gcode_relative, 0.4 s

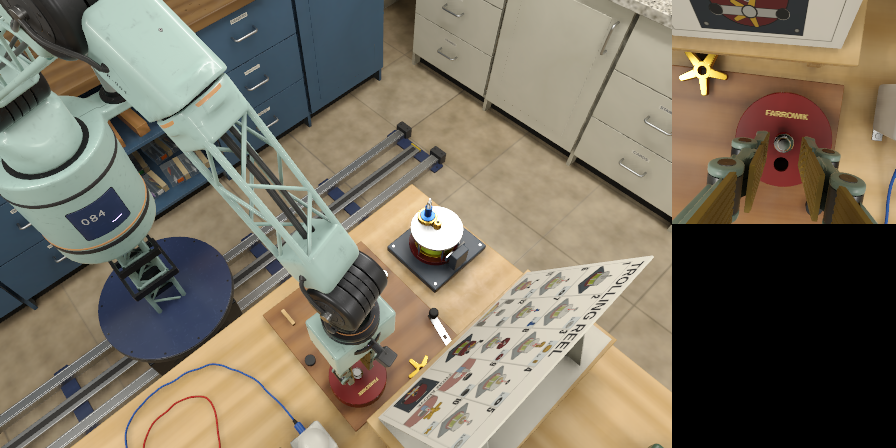R 848 210 87, 0 0 -100, -5 -100 0, 34. Camera 1101 30 1056, -45 31 -83, 65 75 -7

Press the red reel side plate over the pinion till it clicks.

G91 G1 X-0.1 Y0.6 Z-22.1 A0.0 B0.0 C1.3 S33.9
